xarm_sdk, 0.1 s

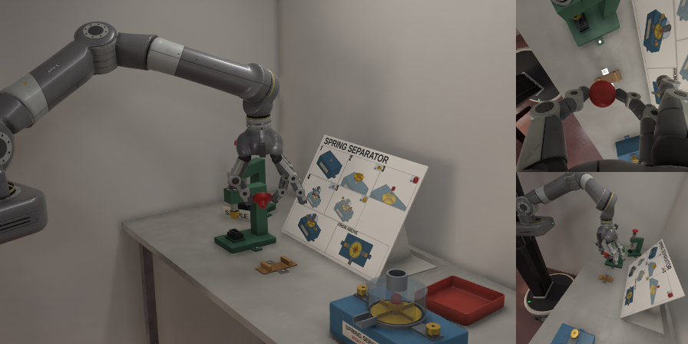R 621 -285 1003, 7 4 -100, 73 -68 2, 42, tips 0 -33 176, 30 100 174, 0 32 178, -30 95 176. Base. Camera -625 -1369 1528, 72 64 -27, 65 -76 -3
arm.set_servo_cartesian([621.0, -285.4, 1003.5, 178.7, -4.4, 46.9])
arm.set_gripper_position(234)
arm.move_thumb(0.0, -33.1, 175.8)
arm.move_index(30.3, 100.0, 174.5)
arm.move_middle(0.0, 32.1, 178.1)
arm.move_ring(-30.3, 95.5, 176.0)
base.move(0.0, 0.0, 0.0)

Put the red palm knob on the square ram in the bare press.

arm.set_servo_cartesian([633.7, -246.5, 1032.4, 179.2, -9.0, 42.3])
arm.set_gripper_position(153)
arm.move_thumb(0.0, -25.6, 173.6)
arm.move_index(30.3, 99.2, 174.9)
arm.move_middle(0.0, 18.5, 175.2)
arm.move_ring(-30.3, 95.0, 175.6)
base.move(-0.1, 0.0, 0.0)
